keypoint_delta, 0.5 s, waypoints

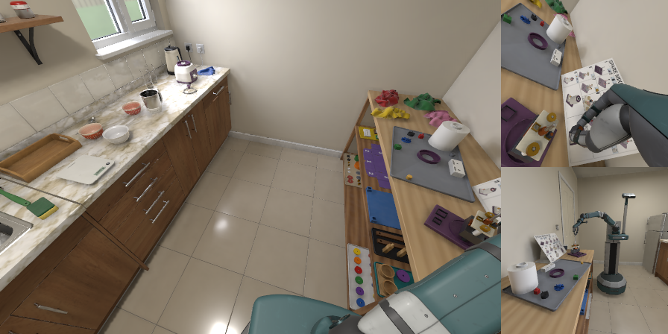R 877 520 337, 7 100 -7, 85 -2 53, 1, tips 16 36 124, 17 58 125, 6 45 62. Base. Camera 780, 0 71 70, 100 0 0

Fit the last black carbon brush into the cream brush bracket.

R499529526506501500498501496t503510497i501491497m500500501 B500500500
